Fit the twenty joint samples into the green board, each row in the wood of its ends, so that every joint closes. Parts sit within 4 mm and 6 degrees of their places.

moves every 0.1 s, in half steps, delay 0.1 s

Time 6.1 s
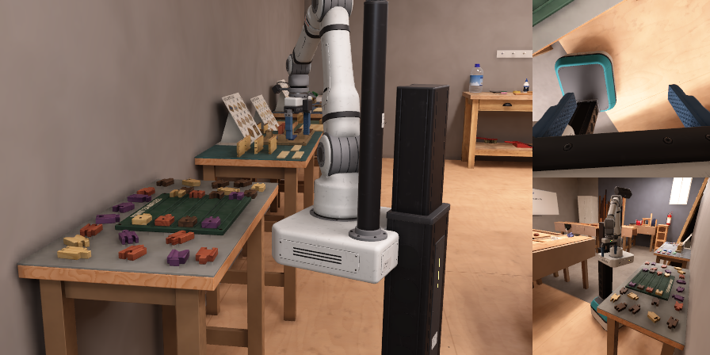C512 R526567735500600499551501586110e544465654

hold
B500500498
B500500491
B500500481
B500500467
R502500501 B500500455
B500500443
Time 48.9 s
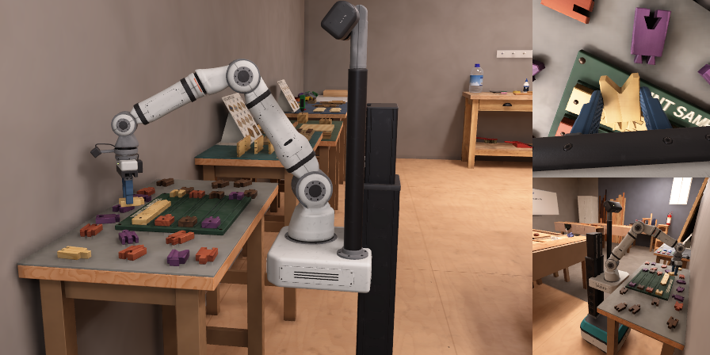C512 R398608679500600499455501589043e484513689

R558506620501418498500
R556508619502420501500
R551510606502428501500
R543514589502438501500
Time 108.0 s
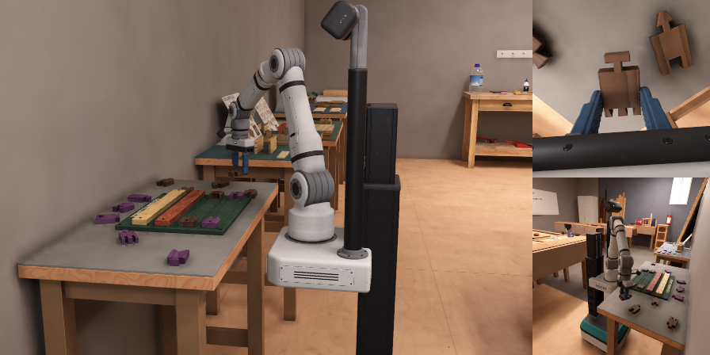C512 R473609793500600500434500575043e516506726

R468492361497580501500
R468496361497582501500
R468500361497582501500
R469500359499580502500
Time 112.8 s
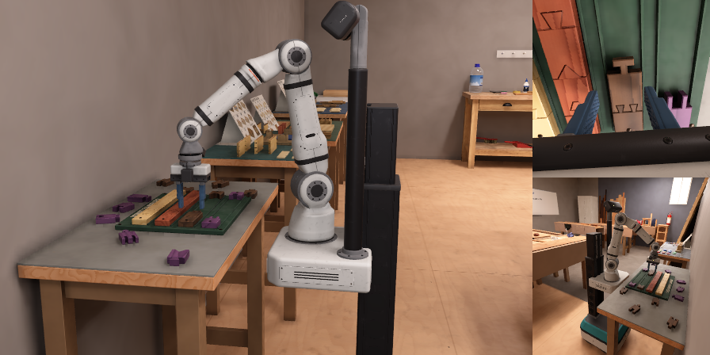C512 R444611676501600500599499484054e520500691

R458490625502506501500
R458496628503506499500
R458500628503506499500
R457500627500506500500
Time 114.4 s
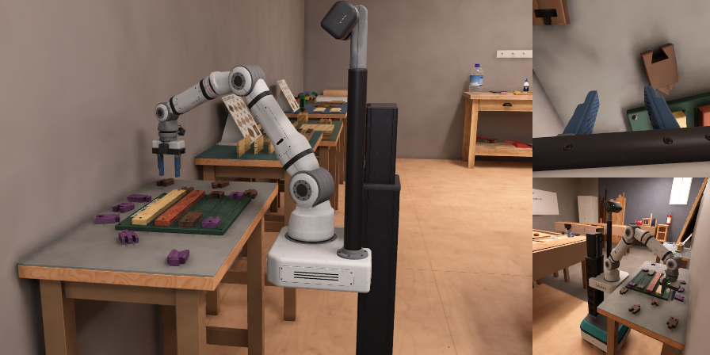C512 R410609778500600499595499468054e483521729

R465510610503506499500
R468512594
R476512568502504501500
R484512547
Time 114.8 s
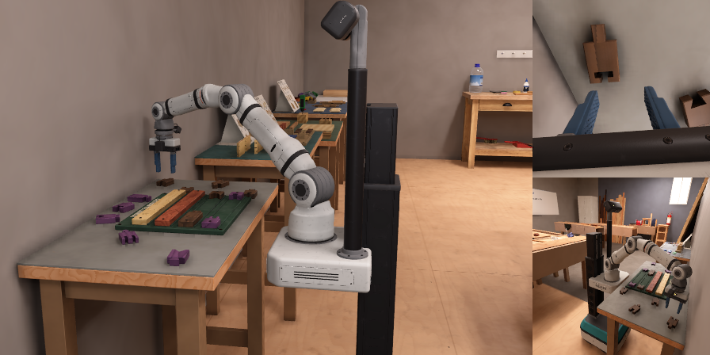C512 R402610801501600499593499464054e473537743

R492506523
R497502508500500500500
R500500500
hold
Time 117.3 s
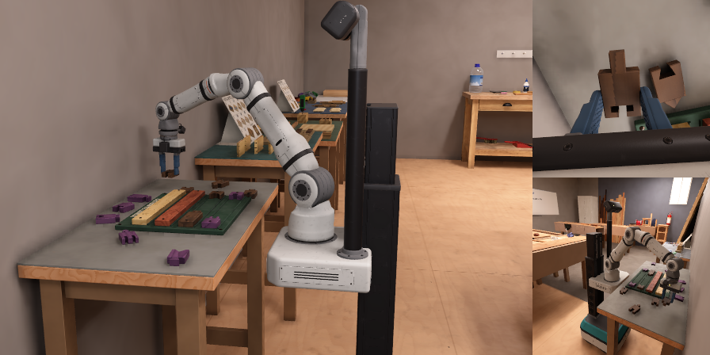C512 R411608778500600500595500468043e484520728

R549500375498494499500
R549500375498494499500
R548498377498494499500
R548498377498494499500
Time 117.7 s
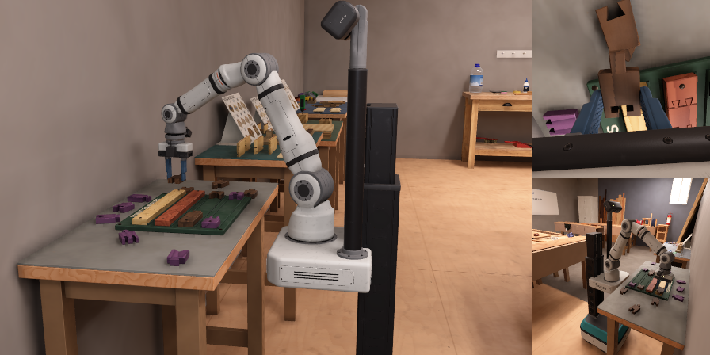C512 R421608752500600500596500472043e496509714

R548498377498494499500
R549500375500494500500
R548500377500494500500
R548502377498494499500
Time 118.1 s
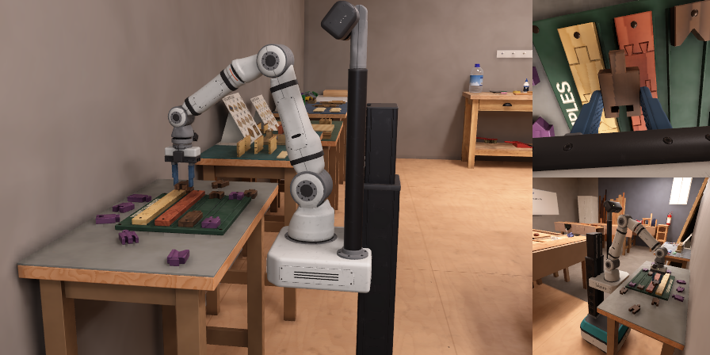C512 R432608727501600500597500477043e509503702

R548504377498492499500
R546506377498492499500
R541510388
R536516407498496499500
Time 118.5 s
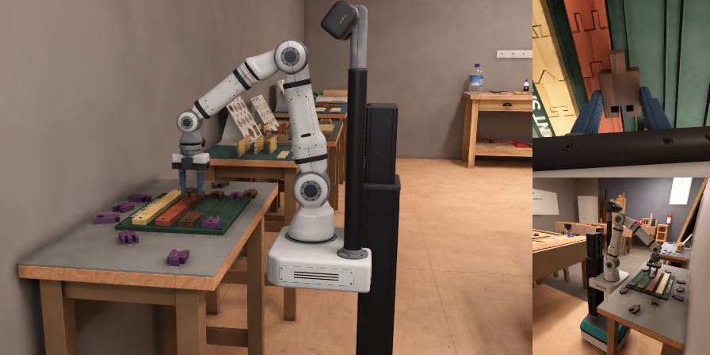C512 R442609702501600501598500482043e520500695

R524518432
R516514453497498501500
R506508475
hold
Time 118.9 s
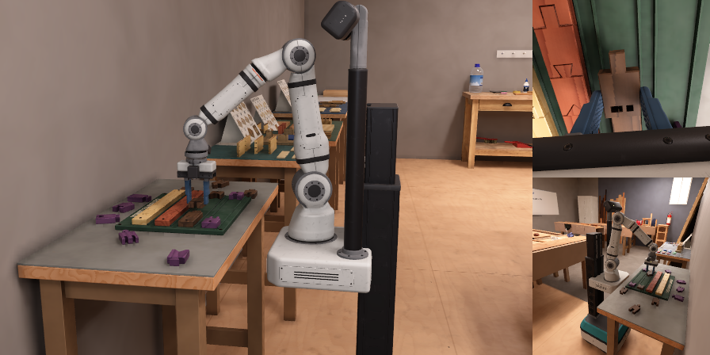C512 R448612687501600501599499484043e523500693

hold
hold
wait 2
R500500500
R500504500
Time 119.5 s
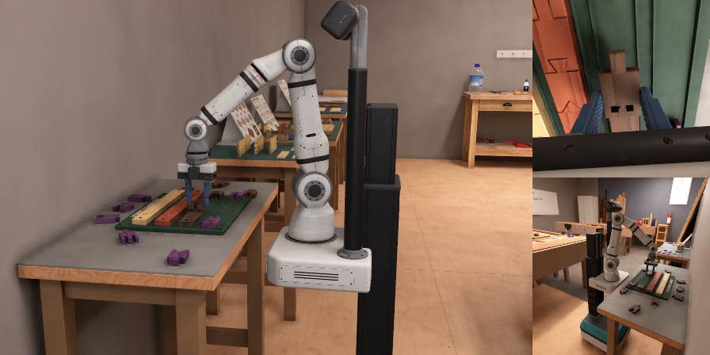C512 R448612686501600500599499484043e523500693

R500506500
R498508499
R501510498
R501510498
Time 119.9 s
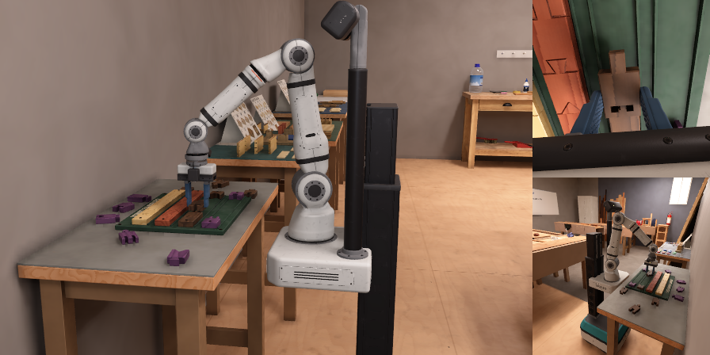C512 R448614685501600500599499484043e523500693

R500510500
R500510500
R500510500
R500510500
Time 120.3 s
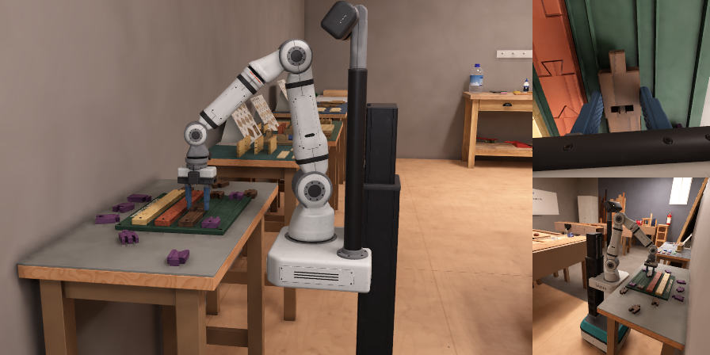C512 R448616685501600500599499484043e521500693

R500510500
R500510500
R500508500
hold
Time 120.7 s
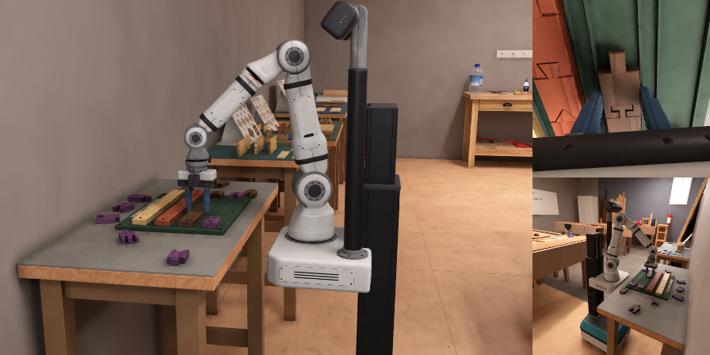C512 R448618685501600500599499484043e520500693

hold
R500500500500498500511
hold
hold
hold
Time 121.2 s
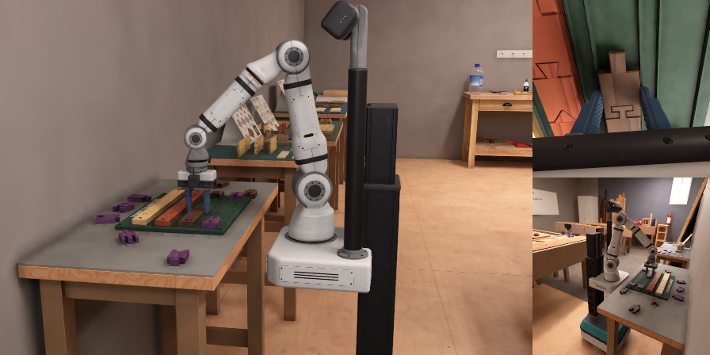C512 R448618685501600500599499485048e519500693

hold
hold
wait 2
R500480500
R500462504500498500500
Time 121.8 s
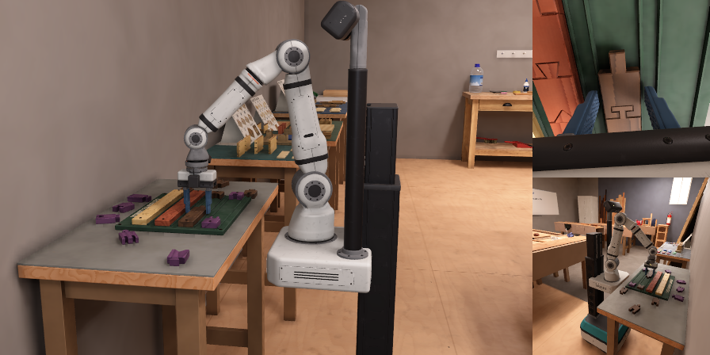C512 R448618685501600500599499485054e519500693

R502456527500482500500
R504466557500462500500
R506476594500438500500
R509484620502418501500
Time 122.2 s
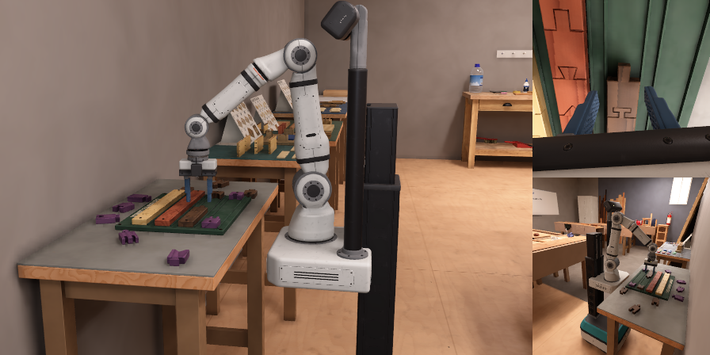C512 R448610693501600500600499503054e525500694

R507492633503408499500
R508496636503406499500
R508498636501408498500
R510500637501408498500
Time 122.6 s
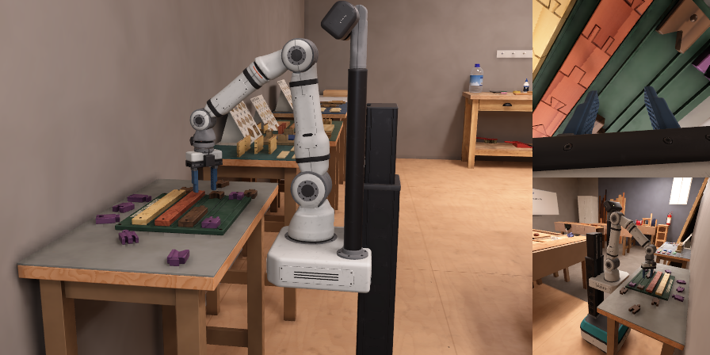C512 R450609720500600499578500562054e525499697

R509500639503406499500
R507500637502406501500
R510500637502406501500
R510502637503406499500
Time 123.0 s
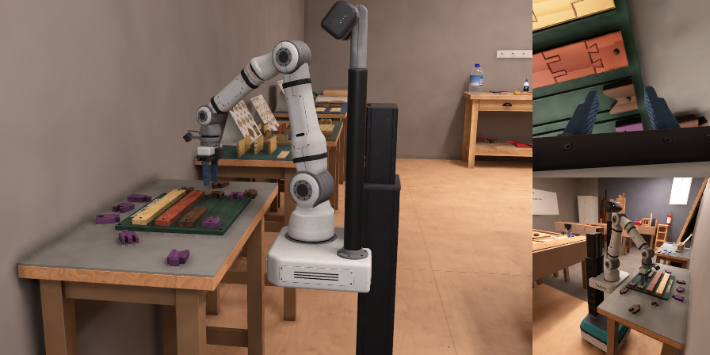C512 R452608748500600498523502597054e519501704

R508502636503408499500
R507502637503408499500
R509506639503406499500
R508508636503408499500
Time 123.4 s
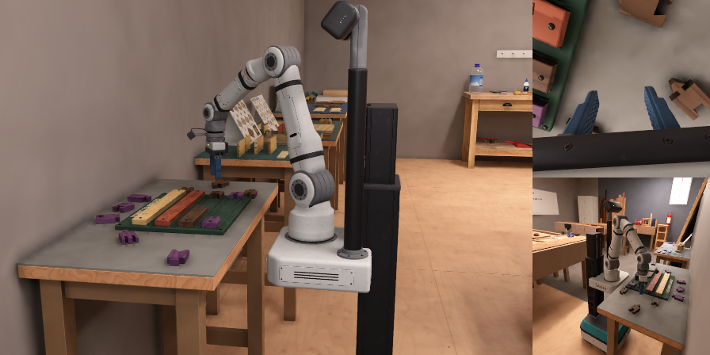C512 R453609775500600498459502591054e512504717

R506510620503418499500
R506512601502430501500
R504514576502448501500
R503512552502466501500
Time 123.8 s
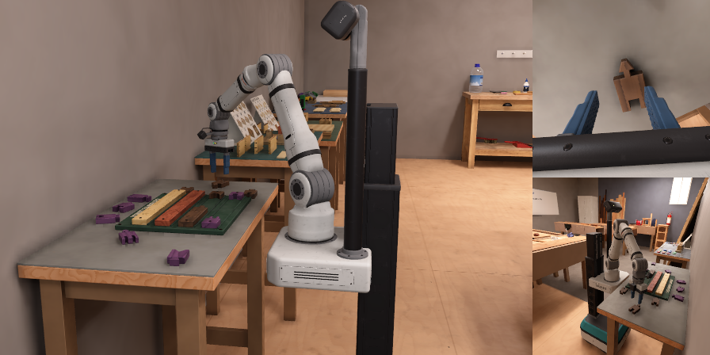C512 R455611799500600498417501555054e506511731

R500508526503482499500
hold
hold
hold
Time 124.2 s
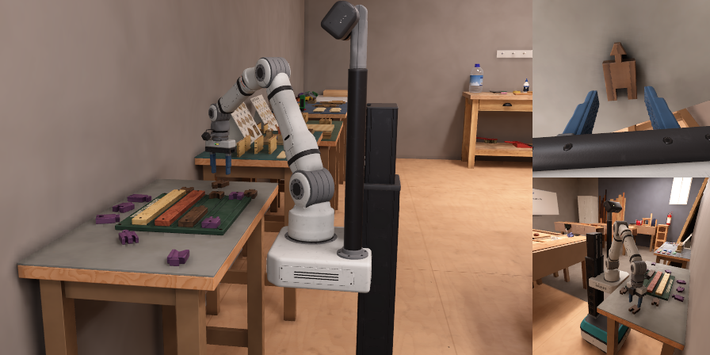C512 R455612804500600499411501546054e505513736

R500522500
R500544500
R500552500
R500540500500500500480
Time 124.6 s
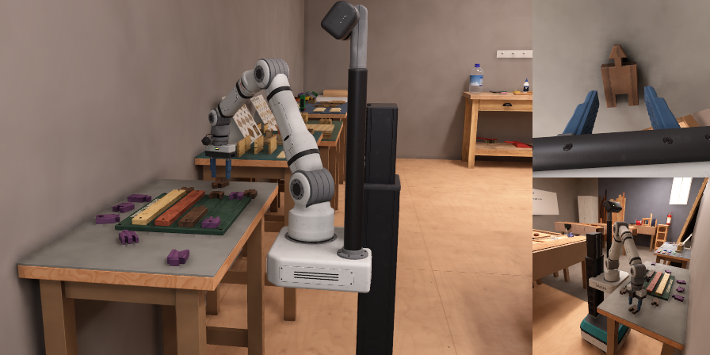C512 R455618803500600499411501546054e504514737

R501522498
R500510500
R500502500
hold
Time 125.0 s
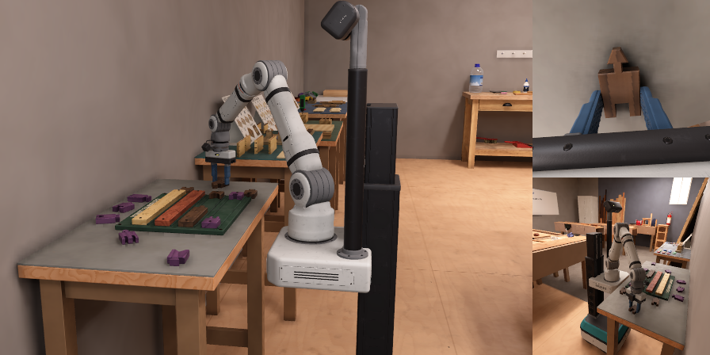C512 R455622803500600499411501546044e502516739

hold
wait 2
R500470500
R500444496500504500500
R501436477500518500500
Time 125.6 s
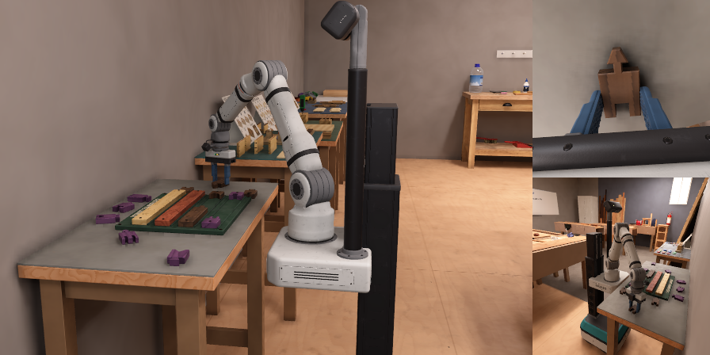C512 R455621803501600499411501546043e503515738

R498448451500538500500
R495464419500564500500
R495476392500582500500
R495486382499590502500
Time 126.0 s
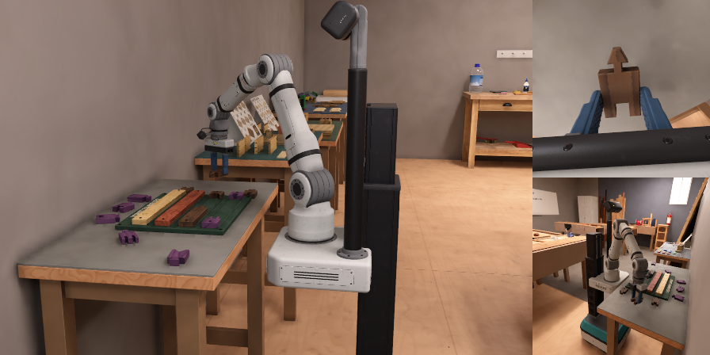C512 R455610794500600500426500567043e507510729

R496492381497592501500
R495496382497594501500
R494498380498594499500
R494500380498592499500
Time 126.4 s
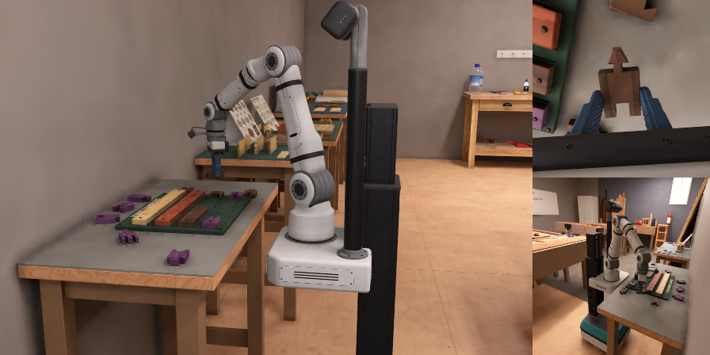C512 R454608770500600500482500598043e513504714

R493500381497592501500
R495500382499592502500
R496500381499594502500
R494500380497594501500
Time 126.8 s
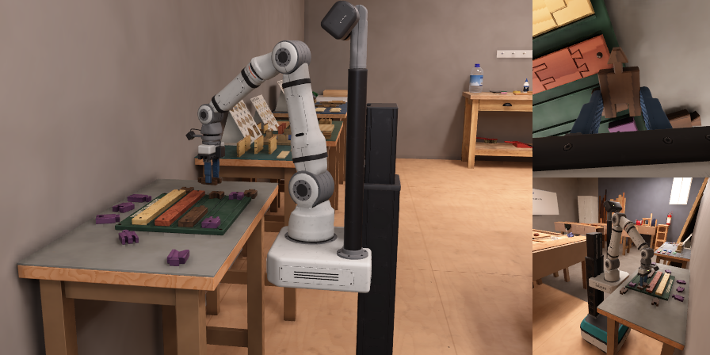C512 R453608746501600500546499589043e520501703

R493502381497594501500
R493506381497592501500
R495508382497590501500
R494512394497582501500
